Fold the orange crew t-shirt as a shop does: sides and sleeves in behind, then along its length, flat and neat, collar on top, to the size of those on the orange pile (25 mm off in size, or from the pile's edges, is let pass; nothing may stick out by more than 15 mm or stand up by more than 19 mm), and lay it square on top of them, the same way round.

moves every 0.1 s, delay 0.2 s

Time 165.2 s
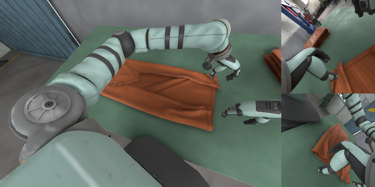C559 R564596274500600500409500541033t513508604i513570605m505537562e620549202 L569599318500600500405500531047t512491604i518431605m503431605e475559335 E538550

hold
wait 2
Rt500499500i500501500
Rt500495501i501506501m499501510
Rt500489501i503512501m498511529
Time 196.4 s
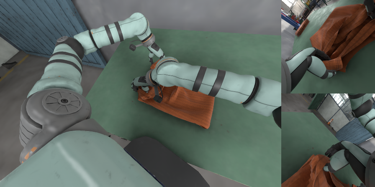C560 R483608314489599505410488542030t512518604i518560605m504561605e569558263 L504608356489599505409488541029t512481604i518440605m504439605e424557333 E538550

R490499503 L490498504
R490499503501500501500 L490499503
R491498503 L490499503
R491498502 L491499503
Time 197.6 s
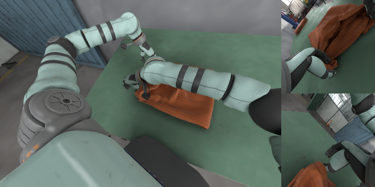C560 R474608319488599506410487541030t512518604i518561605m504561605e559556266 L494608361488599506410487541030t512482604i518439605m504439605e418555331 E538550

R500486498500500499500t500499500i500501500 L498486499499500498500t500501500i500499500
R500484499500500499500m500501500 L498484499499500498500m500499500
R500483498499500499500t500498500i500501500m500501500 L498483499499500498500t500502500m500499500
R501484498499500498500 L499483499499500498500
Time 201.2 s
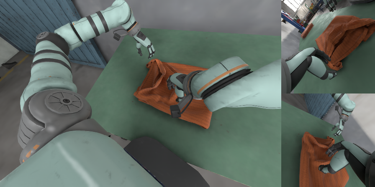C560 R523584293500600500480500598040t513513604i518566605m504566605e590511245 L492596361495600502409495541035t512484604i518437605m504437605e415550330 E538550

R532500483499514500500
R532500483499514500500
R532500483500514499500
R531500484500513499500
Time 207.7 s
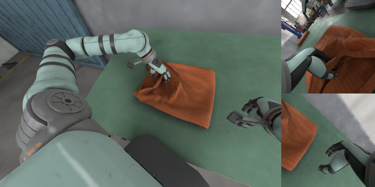C559 R564586273500600500564500577040t513513604i518566605m504566605e585485224 L508607328501600500411501546034t513483604i518437605m504435605e416556330 E538550

Lt500501500
Lt500497500i500503500m500502500
Lt500499500i500502500
Lt500498500i500501500m500501500
Lt500493499i500504500m500503500
Lt500501500i500500501m500502500
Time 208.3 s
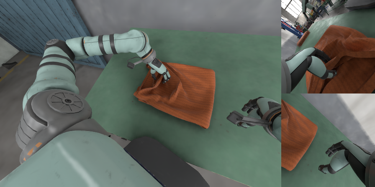C559 R564586273500600500564500577040t513513604i518566605m504566605e585485224 L508607328501600500411501546031t513482604i518439605m504437605e416556330 E538550

Lt500501500i500499500m500501500
Lt500498500i500502500m500501500
Lt500499500m500502500
Lt500499500i500502500m500501500
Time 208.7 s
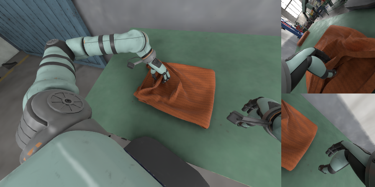C559 R564586273500600500564500577040t513513604i518566605m504566605e585485224 L508607328501600500411501546029t513481604i518440605m504439605e416556330 E538550

Lt500495499i500504499m500502500
Lt500501500i500501500m500501500
Lt500496500i500503500
Lt500501501i500500501m500502501
Lt500499500i500501500m500501500
Lt500501500i500499500m500502500
Li500501500
Lt500497499i500504499m500502499
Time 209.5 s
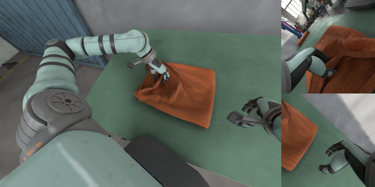C559 R564586273500600500564500577040t513513604i518566605m504566605e585485224 L508607328501600500411501546021t513477604i518444605m504443605e416556330 E538550

Lt500499500i500502500m500502500
Lt500497500i500502500m500501500
Lt500494499i500504499m500502500
Lt500500501i500499500m500501500
Lt500501500i500501500
Lt500497500i500503500m500501500
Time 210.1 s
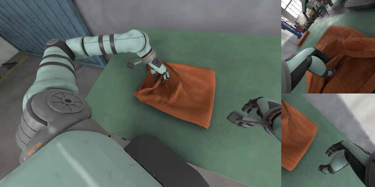C559 R564586273500600500564500577040t513513604i518566605m504566605e585485224 L508607328501600500411501546014t513473604i518448605m504445605e416556330 E538550

Lt501491497i499507498m500503499
Lt501488496i499508497m500504498
Lt501490497i500507498m500504499
Li500504499
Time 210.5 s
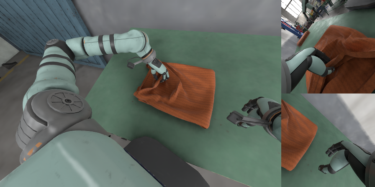C559 R564586273500600500564500577040t513513604i518566605m504566605e585485224 L508607328501600500411501546005t514468602i517453603m504448604e416556330 E538550

Lt500495499
Li500505499m500502500
Lt500494498m500502500
Li500506498m500502500
Lt500493498i499506498m500502500
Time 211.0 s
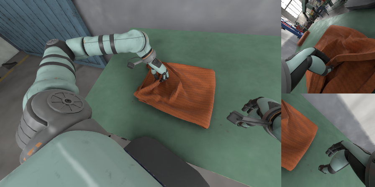C559 R564586273500600500564500577040t513513604i518566605m504566605e585485224 L508607328501600500411501546002t514466602i518454604m504450604e416556330 E538550

hold
hold
Lt500492497i500507497m500502499
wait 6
L500497499
L499496500499500499500
L497496500499500498500
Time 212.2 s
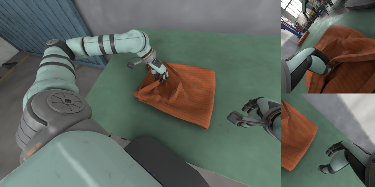C559 R564586273500600500564500577040t513513604i518566605m504566605e585485224 L508607328501600500411501546001t514466603i518453604m504452604e416556330 E538550

L496495500499499497500
L495494501499499497500
L495493502499500498500
L495494502499500498500
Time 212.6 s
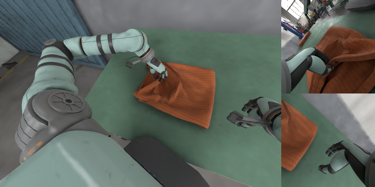C559 R564586273500600500564500577040t513513604i518566605m504566605e585485224 L506605329504600498411504545001t514466603i518453604m504452604e413555329 E538550

L495494502498500498500
L494495502498500498500
L494496501499499498500
L495498501499499498500
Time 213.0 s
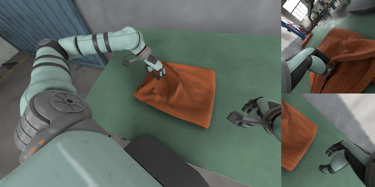C559 R564586273500600500564500577040t513513604i518566605m504566605e585485224 L504603330507600496411508545001t514466603i518453604m504452604e411554327 E538550

L495499502499500497500
L494499502499500497500
L494499502499500498500
L494500502499500498500
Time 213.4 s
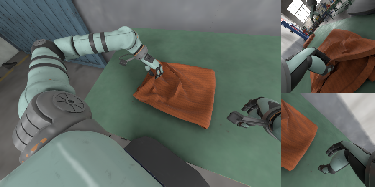C559 R564586273500600500564500577040t513513604i518566605m504566605e585485224 L502603332511599494411513544001t514466603i518453604m504452604e408553325 E538550

L494500502499499497500
L494500501499499497500
L493501502499500498500
L494501502499500498500
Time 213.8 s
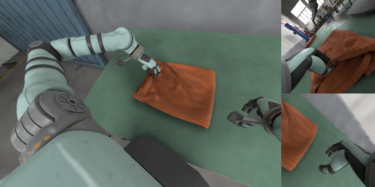C559 R564586273500600500564500577040t513513604i518566605m504566605e585485224 L499604333515599493411517543001t514466603i518453604m504452604e405553324 E538550

L495500501499500497500
L495500501499500497500
L496500500499499498500
L498499500499499498500
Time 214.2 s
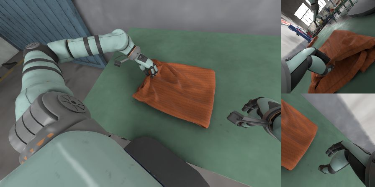C559 R564586273500600500564500577040t513513604i518566605m504566605e585485224 L497605334519598491412521543001t514466603i518453604m504452604e403554322 E538550

L498499499498500497500
L499499499
hold
hold
